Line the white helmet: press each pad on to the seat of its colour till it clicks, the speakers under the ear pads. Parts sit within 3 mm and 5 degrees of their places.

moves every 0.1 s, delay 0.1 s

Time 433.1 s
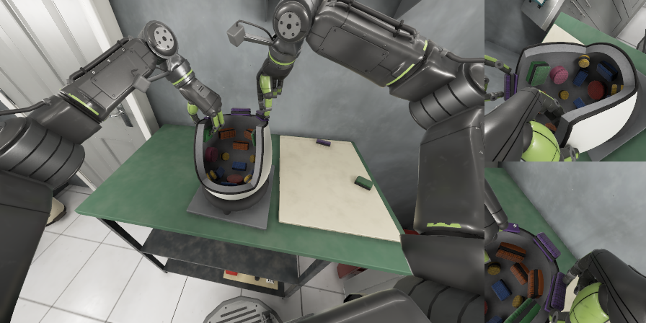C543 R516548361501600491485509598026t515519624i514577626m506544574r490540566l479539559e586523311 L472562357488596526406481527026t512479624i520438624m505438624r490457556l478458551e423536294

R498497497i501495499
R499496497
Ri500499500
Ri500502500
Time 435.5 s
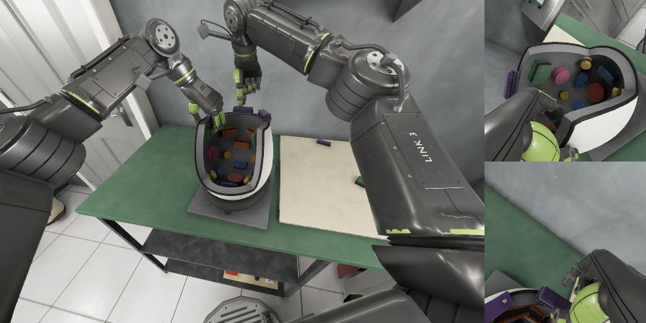C543 R500551381496597476521524595019t515523625i515571625m506544574r490540566l479539559e551521319 L473561357488596526406481527026t512479624i520438624m505437624r490457556l478458551e424536294

R503503492504504500500
R502505492
R501507494t500502500
R500507496t501510498i501493499m500500499r500500499
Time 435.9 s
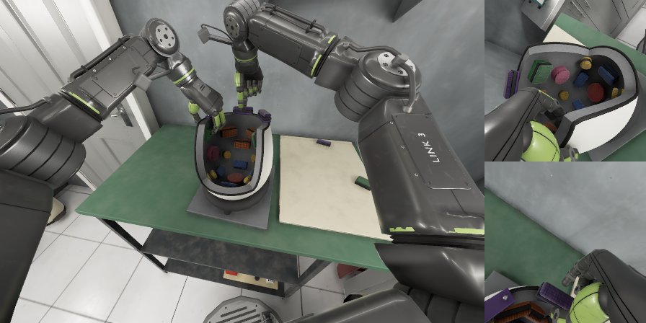C543 R501553379495598480525521595019t515523625i515571625m506544574r490540566l479539559e555521319 L473561357488596526406481527026t512479624i520438624m505437624r490457556l478458551e423536294

R500504498t500506500i500497500m500500501r499500500
R499501498t500504500i500497500
Rt500497501i500498501m500500501r500500501
Rt500497500
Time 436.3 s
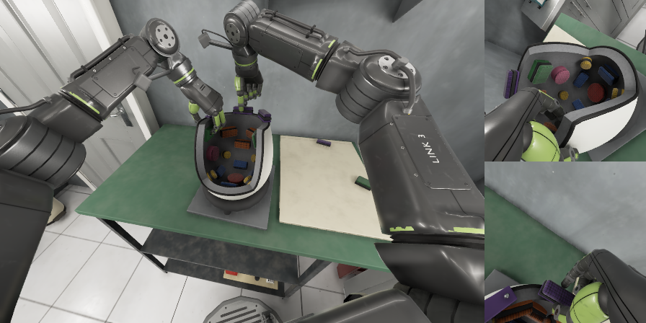C543 R501555379495598479524521595012t515528624i515567625m506543575r490540566l478539559e556522319 L473562357488596526406481527026t512479624i520438624m505437624r490457556l478458551e424536294

Ri500496500
Rt501510498i501492498m500500499r500500499
Rt503530490i504475490m500500497r500500497l500501498
Rt500504500i500501500m499500500r499500500l501500500
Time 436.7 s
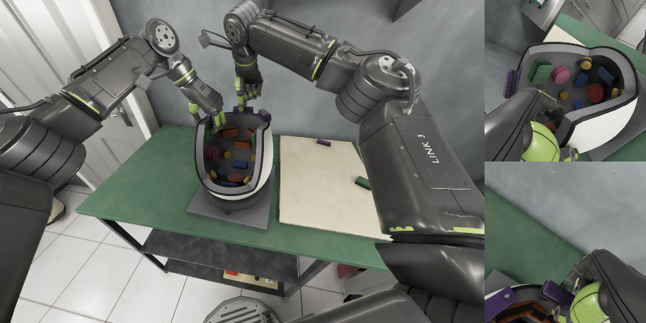C543 R501555379495598479524521595009t515529624i516562625m507543574r490540566l478539559e556522319 L473562357488596526406481527026t512479624i520438624m505437624r490457556l478458551e424536294

Rt501515495i502484494m500500499r500500499l501500499
Rt504533485i506467483m500500497r500501498l500500498
Rt506543476i509458474r500500497l501500497
Rt506541478i509460476m500500497r500500497
Rt505540480i508462478m500500497r500500497l501501498
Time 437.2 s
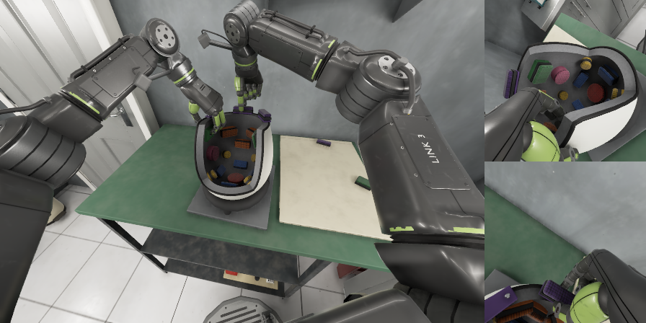C543 R501555379495598479524521595006t515531624i516561624m506544571r490540563l479539557e556522319 L473561357488596526406481527026t512479624i520438624m505437624r490457556l478458551e424536294

Rt504536482i507464480m500500497l500500498
Rt503532486i506468485m500500497r500500497l500500498
Rt503526490i505474489m500500497r500501497l500500498
Rt502522492i504478491m500500497l500501498
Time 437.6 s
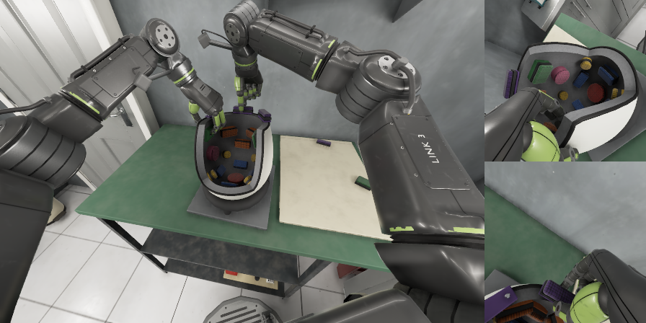C543 R501555379495598480524521595006t515531624i516561624m507544567r490540560l479539554e556522319 L473561357488596526406481527026t512479624i520438624m505437624r490457556l478458551e424536294

Rt501515495i502484494m500500497r500501498l500501498
R500498498501500500500t501511497i501489497r500501498 L500499497501501500500
R499497496503500499500t500510497m500501498l500501499 L499499496502501500500
R499495495504500499500t501515496i502486496r499501499l500501499 L499499496503500499500
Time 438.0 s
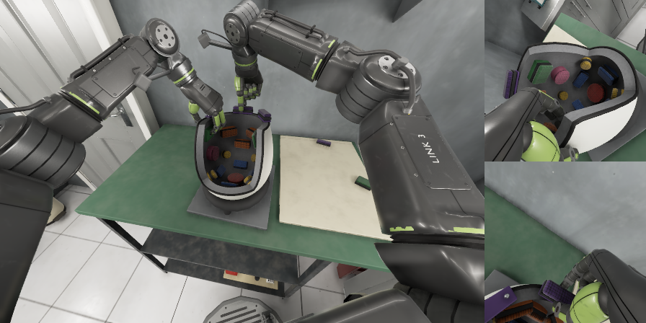C543 R500554379495598480524521595008t515530624i515561625m507544564r490541557l478541552e556522319 L473561357488596526406481527026t512479624i520438624m505437624r490457556l478458551e423536294

R499494494504499499500t502517495i503483494r499501499 L499499495
R499494494504499499500t502518494i503481493 L499499494503500499500
R498494493504500499500t502516495i503482494 L498499494
R498493493504500499500t501515495i503484494r500501500 L498500494503500500500
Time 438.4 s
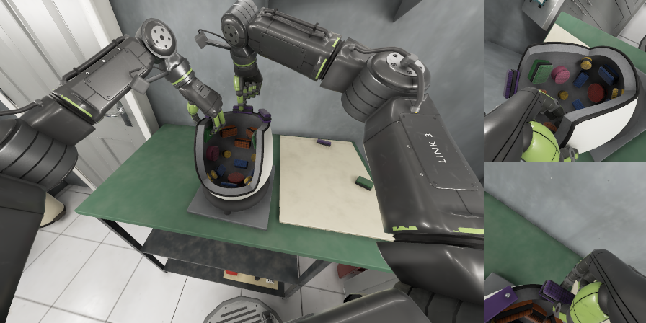C543 R500553377497599486524514596008t515531624i515562625m507545563r490542556l478542551e559521318 L473561356489595530405481526026t511479624i520438624m505437624r490457556l478458551e420537293

R499493493504500499500 L499500494503500499500
R498493493504500499500t501514496e500494497 L499500494502500499500
R498493494504500499500i502483494 L499500494502500500500t508446472
R498493493504500499500t501517494i503480492 L499501494503500500500
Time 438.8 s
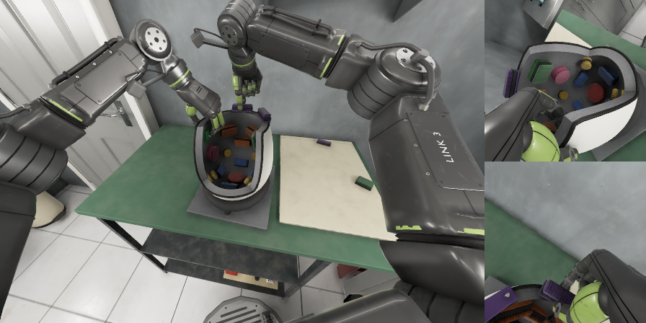C543 R500551376498600492524508597007t515531624i516562625m507545563r490543556l478542551e560519317 L473561354490594533405481524026t511479624i520438624m505437624r490457556l478458551e416537292

R499493493504500499500t502518494 L499501495503500499500
R499493493504500499500 L499501495502501499500
R499493493504499499500t502519494i504479492 L499501494502500500500
R499494493504499499500t502519493i504478491 L499502494503500500500
